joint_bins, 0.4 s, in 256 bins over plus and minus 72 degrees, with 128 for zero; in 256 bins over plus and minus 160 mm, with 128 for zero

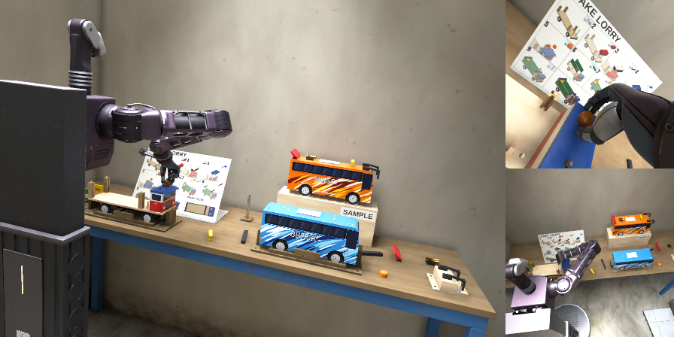R joints 96 43 -120 132 37 -75 106, 437 -109 950, -1 0 -100, 100 -6 -1, 30, tips 12 17 104, 19 61 105, 5 60 105, -9 34 55, -18 33 49. Torso joints 711. Base. Camera -913 -806 1358, 95 24 -20, 26 -96 11

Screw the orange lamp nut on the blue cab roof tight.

135 141 120 124 130 172 76 68 128 136 128 129 121 128 128 125 128 128 128 128 128 127 129 127 128 128 128
